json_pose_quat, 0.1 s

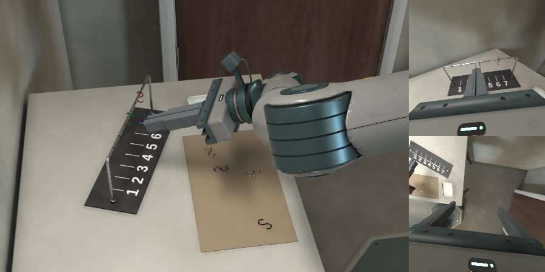R 557 -458 355, 0 0 -100, 0 -100 0, 128. L 679 -86 107, 85 -33 -41, -36 -93 1, 1. Camera 703 870 927, -9 -74 -67, -99 13 -1
{"right": {"position": [0.557, -0.458, 0.355], "rotation": [0.001, -1.000, 0.000, 0.001], "gripper": 0.128}, "left": {"position": [0.679, -0.086, 0.107], "rotation": [0.101, 0.825, -0.150, 0.535], "gripper": 0.001}}

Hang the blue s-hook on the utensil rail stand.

{"right": {"position": [0.557, -0.459, 0.355], "rotation": [0.000, -1.000, 0.000, 0.001]}, "left": {"position": [0.701, -0.046, 0.106], "gripper": 0.000}}
